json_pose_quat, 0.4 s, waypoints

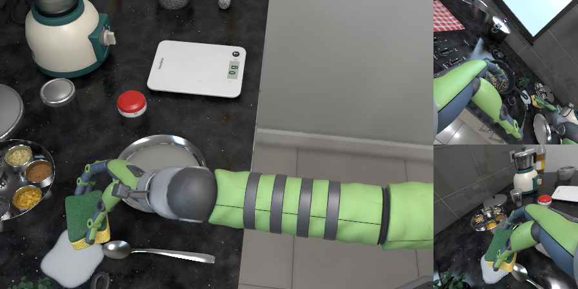R 916 -15 103, 63 28 -73, 41 -91 0, 78, tips 15 -7 143, 23 85 144, 6 87 144. L 664 275 235, 45 -79 -42, -76 -58 28, 118, tips 15 27 141, 23 -110 144, 6 -110 144. Camera 643 372 851, 8 -60 -80, -99 -13 0
{"right": {"position": [0.916, -0.015, 0.103], "rotation": [0.077, -0.908, -0.194, -0.362], "gripper": 0.078, "thumb": [0.015, -0.007, 0.143], "index": [0.023, 0.085, 0.144], "middle": [0.006, 0.087, 0.144]}, "left": {"position": [0.664, 0.275, 0.235], "rotation": [0.340, 0.785, -0.305, 0.418], "gripper": 0.118, "thumb": [0.015, 0.027, 0.141], "index": [0.023, -0.110, 0.144], "middle": [0.006, -0.110, 0.144]}}

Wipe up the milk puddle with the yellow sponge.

{"right": {"position": [0.943, 0.031, 0.083], "rotation": [0.064, -0.913, -0.162, -0.368], "gripper": 0.074, "thumb": [0.015, -0.005, 0.144], "index": [0.023, 0.083, 0.144], "middle": [0.006, 0.085, 0.143]}, "left": {"rotation": [0.340, 0.785, -0.306, 0.418]}}
